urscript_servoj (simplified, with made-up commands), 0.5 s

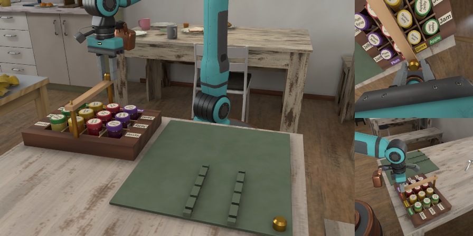R joints 19 -4 109 0 75 167, 577 -173 157, 0 0 -100, -9 -100 0, 34. Camera 1388 472 467, -82 -40 -42, -44 90 -1
servoj([0.3229, -0.0759, 1.9003, 0.0003, 1.3138, 2.9128])
rq_move(176)

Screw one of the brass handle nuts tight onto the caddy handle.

servoj([0.3229, -0.0756, 1.8993, 0.0007, 1.3166, 2.3029])
